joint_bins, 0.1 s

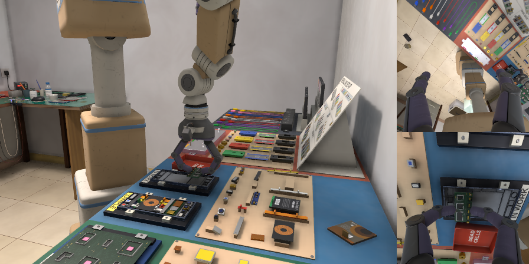R joints 37 62 -102 111 -34 -41 -16, 146 -358 834, 0 0 -100, -73 69 0, 25, tips 0 -21 130, 0 21 131. L joints 133 1 -116 81 -73 46 -103, 396 100 1287, 0 0 -100, 0 -100 0, 126, tips 0 75 146, 0 -74 147. Torso joints 687. Base. Camera -168 -1044 1145, 41 88 -26, 91 -42 0

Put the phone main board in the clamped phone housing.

127 127 128 127 129 128 127 22 128 128 128 128 128 128 128 128 128 128 128 128 128 255 128 128 128 128 128 128 128 128 128 128
